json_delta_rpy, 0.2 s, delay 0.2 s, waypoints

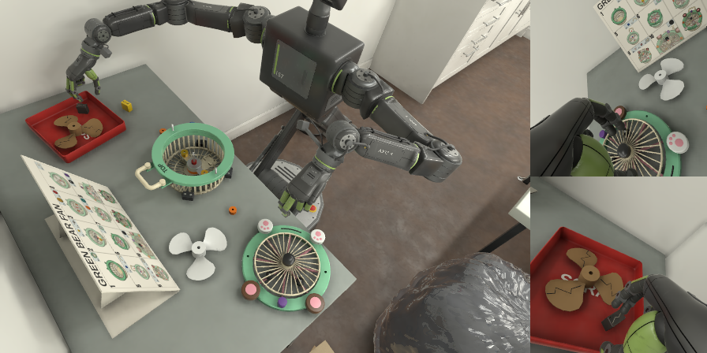R 569 -521 85, 1 13 -99, 99 -17 -1, 45, tips 15 17 124, 24 77 126, 7 77 126, -10 40 66, -21 39 59. L 440 314 198, 0 0 -100, -100 0 0, 52, tips 15 -13 124, 24 -80 125, 6 -80 125, -10 -41 66, -22 -39 60. Base. Camera 921 536 962, -50 -35 -79, -68 72 12

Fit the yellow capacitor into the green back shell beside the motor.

{"right": {"position": {"x": -12.7, "y": 11.2, "z": 0.2}, "rotation": {"roll": 0.5, "pitch": 0.0, "yaw": 16.5}, "thumb": {"thumb_x": 0.6, "thumb_y": -0.1, "thumb_z": 0.0}, "index": {"index_x": 0.0, "index_y": 0.1, "index_z": 0.0}, "middle": {"middle_x": -0.1, "middle_y": -0.9, "middle_z": -0.1}, "ring": {"ring_x": -0.1, "ring_y": -0.1, "ring_z": 0.0}, "little": {"little_x": 0.3, "little_y": 0.1, "little_z": 0.1}}, "left": {"position": {"x": 0.1, "y": 0.1, "z": 0.8}, "grip": 0.54, "thumb": {"thumb_x": 0.1, "thumb_y": -0.5, "thumb_z": 0.0}, "index": {"index_x": 0.6, "index_y": 0.5, "index_z": 0.2}, "middle": {"middle_x": 0.0, "middle_y": 0.1, "middle_z": 0.4}, "ring": {"ring_x": 0.0, "ring_y": 0.0, "ring_z": 0.1}, "little": {"little_x": 0.2, "little_y": 0.0, "little_z": 0.0}}, "base": {"forward": 0.0, "left": 0.2, "turn_left": 0.0}}
